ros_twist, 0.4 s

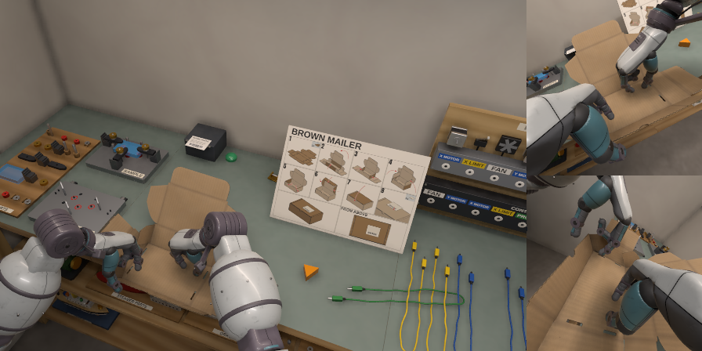R 765 -23 22, 0 0 -100, 17 99 0, 12, tips 21 34 152, 24 80 153, 9 54 91. L 653 94 62, -15 -21 -97, -99 1 15, 39, tips 21 -17 153, 21 -99 155, 9 -54 93. Base. Camera 195 -451 1009, 69 26 -68, 38 -92 3

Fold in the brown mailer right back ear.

right_twist: {linear: {x: 0.000, y: 0.000, z: 0.000}, angular: {x: 0.00, y: 0.00, z: 0.00}}
right_gripper: {position: 0.022}
right_thumb: {thumb_x: 0.000, thumb_y: 0.000, thumb_z: 0.000}
right_index: {index_x: 0.000, index_y: 0.000, index_z: 0.000}
right_middle: {middle_x: 0.000, middle_y: 0.000, middle_z: 0.000}
left_twist: {linear: {x: 0.023, y: -0.001, z: -0.045}, angular: {x: 0.00, y: 0.00, z: 0.00}}
left_gripper: {position: 0.040}
left_thumb: {thumb_x: 0.000, thumb_y: 0.000, thumb_z: 0.000}
left_index: {index_x: 0.000, index_y: 0.000, index_z: 0.000}
left_middle: {middle_x: 0.000, middle_y: 0.000, middle_z: 0.000}
cmd_vel: {linear: {x: 0.000, y: 0.000}, angular: {z: 0.000}}
